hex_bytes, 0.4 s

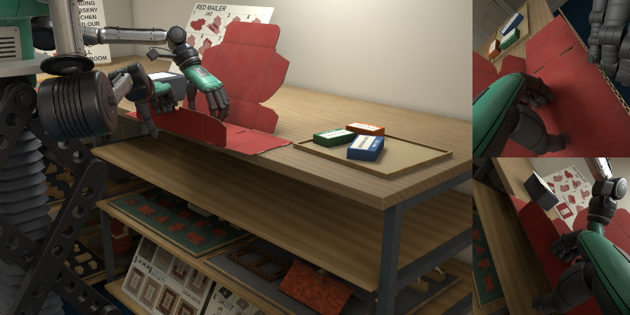R -195 346 1293, 20 90 38, 4 -40 92, 73, tips 15 3 125, 21 91 125, 4 91 125, -11 89 122, -30 92 108. L -88 368 1396, 1 100 0, -74 1 67, 57, tips 15 -11 124, 21 -82 126, 4 -83 125, -12 -84 121, -28 -86 109. Base. Camera 1205, 0 32 95, 100 1 0

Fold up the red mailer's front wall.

7DD938892985818C1F3E28008008008008008008008008007EF8098008377D7817800800800800800800621800800800800800800800800800800800800800800800800800800
